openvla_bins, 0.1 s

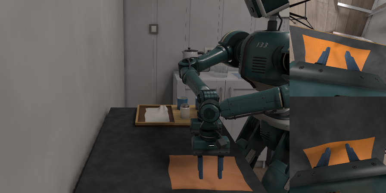R 226 204 1235, -2 96 29, 100 3 -1, 48. L 208 248 1020, 4 98 20, -100 3 6, 48. Base. Camera 543, 0 -97 -25

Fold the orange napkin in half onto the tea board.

127 129 128 127 130 128 111 128 130 128 130 128 129 112 128 128 128
